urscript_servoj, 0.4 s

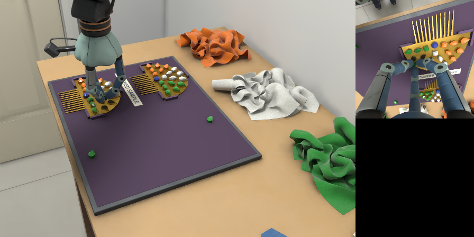R joints -31 36 95 -7 42 -11, 435 277 854, 0 -1 -100, 68 73 -1, 9, tips 0 -12 147, 11 7 147, -10 6 147. Torso joints 251. Base. Camera 278 -388 1335, 36 69 -63, 90 -43 3
servoj([-0.5441, 0.6279, 1.6540, -0.1261, 0.7358, -0.1842])
rq_move(239)
set_thumb([0.000, -0.012, 0.147])
set_index([0.011, 0.007, 0.147])
set_middle([-0.010, 0.006, 0.147])
set_torso([0.251])
set_base([0.000, 0.000, 0.0000])

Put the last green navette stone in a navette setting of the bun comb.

servoj([-0.5787, 0.6688, 1.6160, -0.1269, 0.7262, -0.1083])
rq_move(255)
set_thumb([0.000, -0.009, 0.145])
set_index([0.009, 0.005, 0.146])
set_middle([-0.007, 0.003, 0.146])
